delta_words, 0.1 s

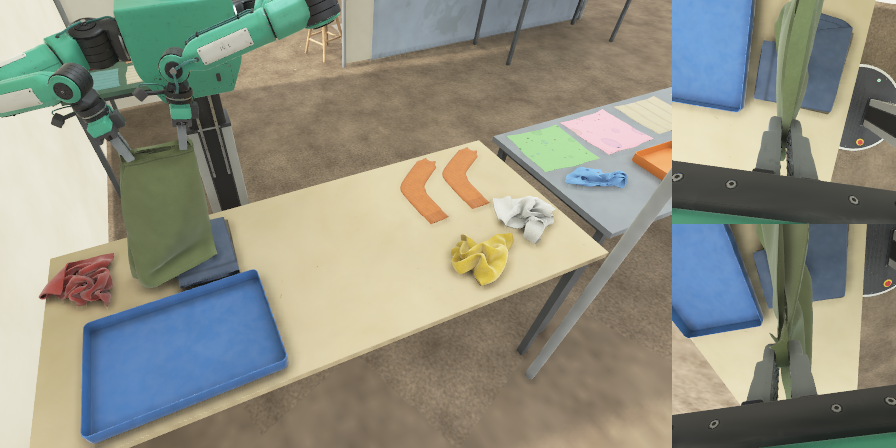R -559 632 881, 27 96 -1, -32 10 94, 11. L -430 634 932, -16 97 -16, -36 10 93, 6. Base. Camera 1870, -1 72 70, 100 2 0

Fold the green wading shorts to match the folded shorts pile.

R left 9 up 30 near 12 tipaway 0 close 5 L left 9 up 31 near 12 tipaway 0 open 1 B500500500
